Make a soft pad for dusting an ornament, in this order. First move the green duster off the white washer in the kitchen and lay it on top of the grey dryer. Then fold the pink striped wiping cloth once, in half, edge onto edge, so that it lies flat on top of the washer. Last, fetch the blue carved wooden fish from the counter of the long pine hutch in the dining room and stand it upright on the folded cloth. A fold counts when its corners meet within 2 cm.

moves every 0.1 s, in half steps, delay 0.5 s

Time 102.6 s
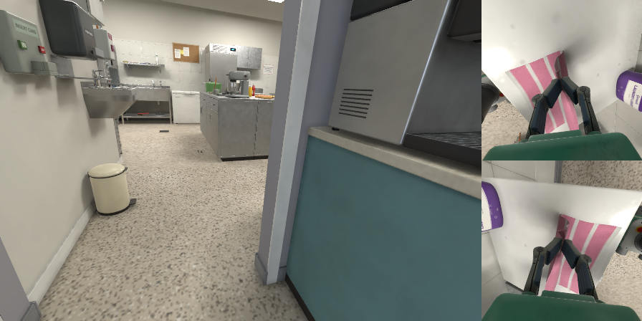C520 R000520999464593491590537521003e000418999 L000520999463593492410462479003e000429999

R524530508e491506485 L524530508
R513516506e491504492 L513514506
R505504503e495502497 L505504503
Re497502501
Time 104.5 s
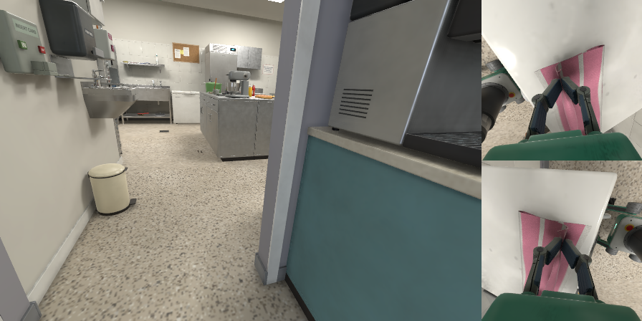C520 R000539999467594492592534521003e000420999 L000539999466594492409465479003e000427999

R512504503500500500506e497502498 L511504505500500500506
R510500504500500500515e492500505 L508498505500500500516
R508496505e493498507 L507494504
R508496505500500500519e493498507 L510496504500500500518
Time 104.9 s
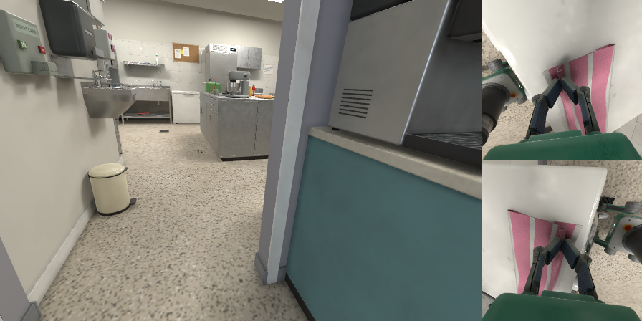C520 R000543999467594492592534521003e000421999 L000543999466594492409465479003e000426999

R510494504e494498510 L510494504
R510494504e494498510 L510494504
R510494504e492498509 L508494505
Re489498510 L507494504
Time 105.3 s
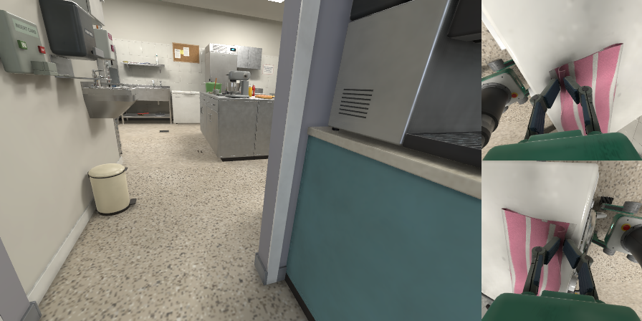C520 R000544999467594492592534521013e000421999 L000544999466594492409465479009e000426999

R505490503499500497500 L505490503499500497500
R505482503500500496500 L505482503501500494500
R505468503501500491500 L505468503502500489500
R503456502504500486500 L503456502503500488500
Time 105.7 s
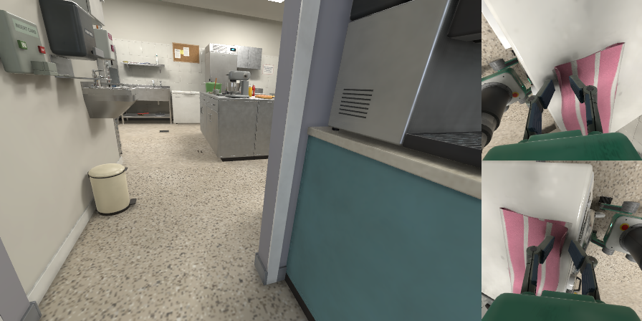C520 R000543999467594492592534521028e000420999 L000543999466594492409465479028e000425999

R497440501504500482500 L496440502503500483500
R493432500505500480500 L493430500504500479500
R492436502504500482500 L494436501505500480500
R494450501502500485500 L497450501504500486500
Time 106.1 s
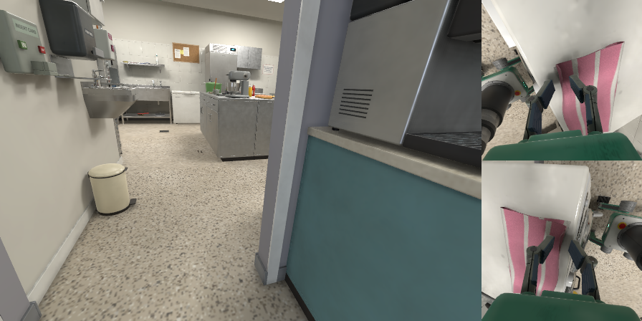C520 R000540999470595493593531521028e000419999 L000540999470595493407469478028e000426999

R499472502 L499472502501500491500
L499488502499500497500
hold
L502498501
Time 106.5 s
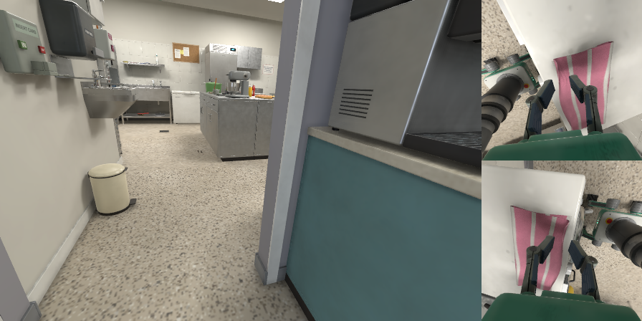C520 R000527999483599496596517522028e000421999 L000527999483598496404482478028e000429999

hold
hold
R502494501 L502494501
R502486501e490492501 L502486501e494494494
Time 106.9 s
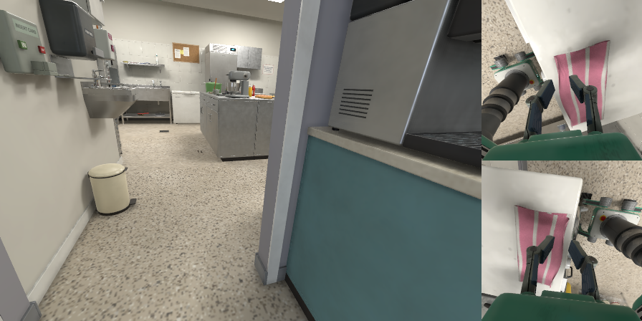C520 R000524999487599496597514522028e000422999 L000524999486599497404486478028e000430999

R502474501e490480501 L502474501e493480496
R501462503e494466499 L501462503e494466499
R501452503e497460501 L502452504e497460501
R501442503e500456504 L502442504e503456499
R502446501e499458502 L502446501e501458498
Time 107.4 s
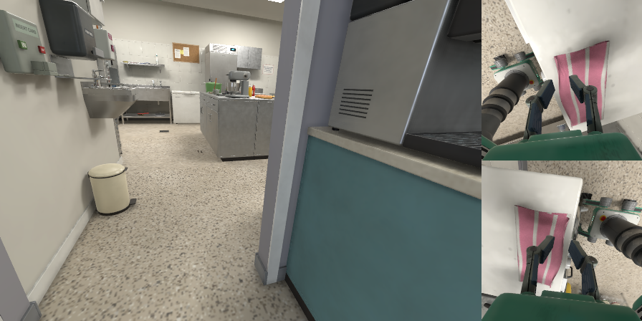C520 R000523999487599496597514522028e000421999 L000523999486599497404486478028e000429999

R502454501e497460498 L502452501e498460499
R502458501e495460497 L502456501e496460500
R501456503e497460498 L502456501e497458501
R502454504e497460498 L502454501e497458501
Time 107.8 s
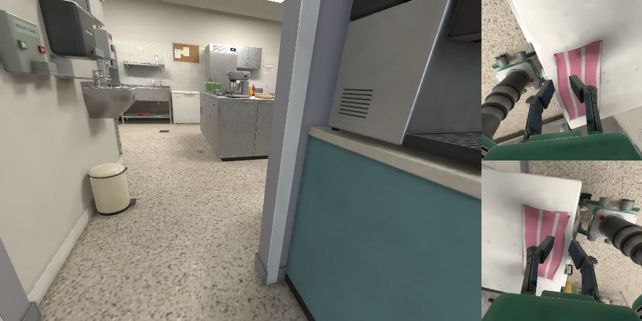C520 R000515999487599496597514522028e000415999 L000515999486599497404486478028e000424999

R503454502e497458498 L501454503e497458501
R502454501e497458498 L501454503e496458500
R502456501e495460497 L501456503e496460500
R501458503e495460497 L502456501e496460500
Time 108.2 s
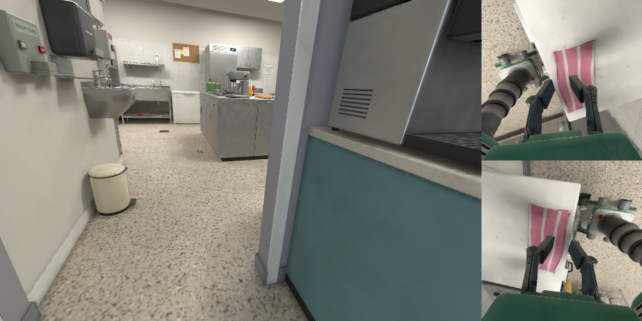C520 R000505999487599496597514522028e000406999 L000505999486599497404486478028e000414999

R501456503e495460497 L503456502e496460500
R502454501e497458498 L503454502e497458501
R502454501e497460498 L501454503e497458501
R503458502e498460496 L501456503e494460501
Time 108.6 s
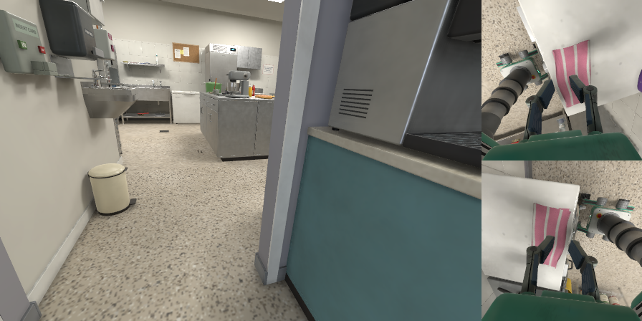C520 R000496999487599496597514522028e000397999 L000496999486599497404486478028e000405999

R502466504e494462494 L502466501e490462501
R501476503e492470490 L503478502e490470501
Re493486493
hold
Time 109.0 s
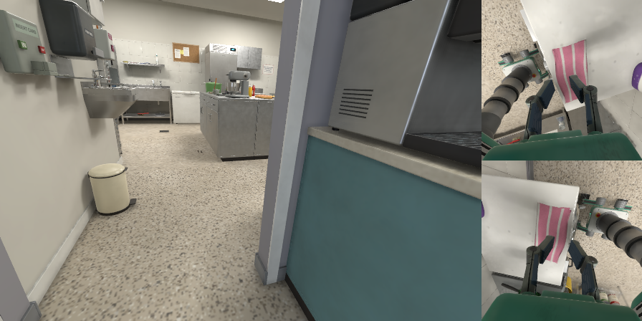C520 R000487999487599496597514522028e000388999 L000487999486599497404486478028e000396999

L501496503
hold
hold
B499500500
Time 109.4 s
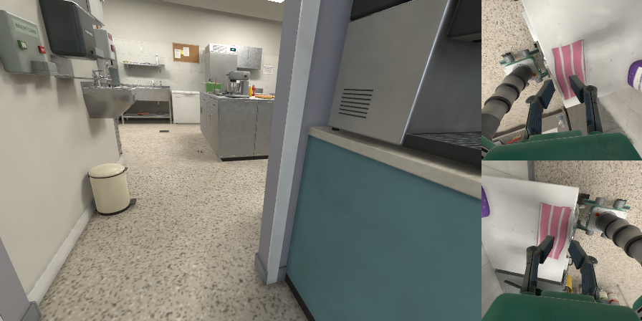C520 R000481999487599496597514522028e000380999 L000481999486599497404486478028e000388999

L502496501 B493500500
B481500500
R507496504500500500500 B468500499
B456500499
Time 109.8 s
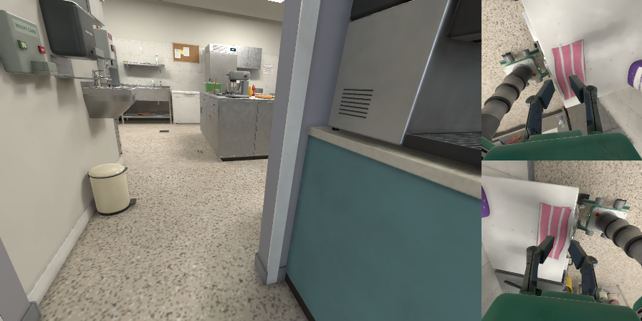C520 R000481999487599496597514522028e000379999 L000481999486599497404486478028e000388999

B447500499
B439500499
B436500499
B434500499
